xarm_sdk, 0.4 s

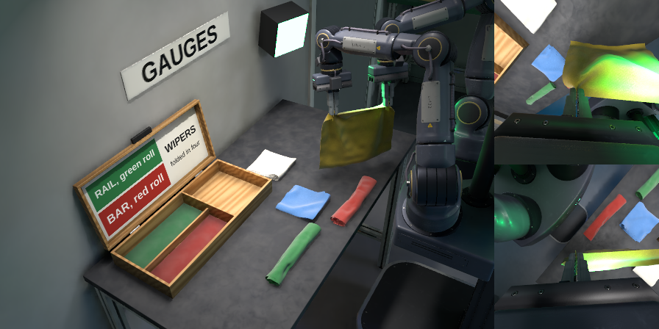R 302 -89 288, -19 20 -96, 70 71 1, 2. L 430 37 286, -20 20 -96, -70 -71 0, 2. Base. Camera -94 1193 1068, 48 -63 -62, -82 -56 -7
right.set_servo_cartesian([301.8, -88.8, 288.2, 179.5, -15.9, 135.6])
right.set_gripper_position(19)
left.set_servo_cartesian([429.7, 36.8, 286.5, 179.9, 16.2, -44.8])
left.set_gripper_position(18)
base.move(0.0, 0.0, 0.0)

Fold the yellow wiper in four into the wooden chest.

right.set_servo_cartesian([412.0, -194.4, 190.0, 179.7, -10.8, 135.2])
right.set_gripper_position(8)
left.set_servo_cartesian([539.0, -69.8, 188.0, 180.5, 11.4, -44.3])
left.set_gripper_position(6)
